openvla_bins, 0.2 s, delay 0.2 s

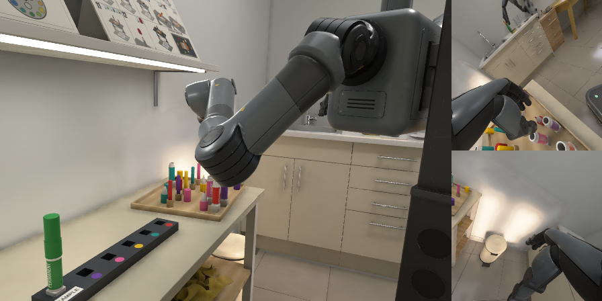R 442 -147 1301, -4 98 19, -70 -16 70, 96, tips 17 -13 122, 29 106 123, 6 107 125, -18 107 121. L -8 29 986, -4 98 19, -53 14 -84, 32, tips 17 -23 124, 26 -71 125, 6 -71 124, -13 -40 66. Base. Camera 358, 4 -98 -18

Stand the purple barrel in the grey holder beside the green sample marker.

128 128 128 128 128 128 255 128 128 128 128 128 128 128 128 128 128 128 128 130 135 123 126 170 135 84 128 128 128 128 128 128 128 128 128 128 128 128 128 128 128
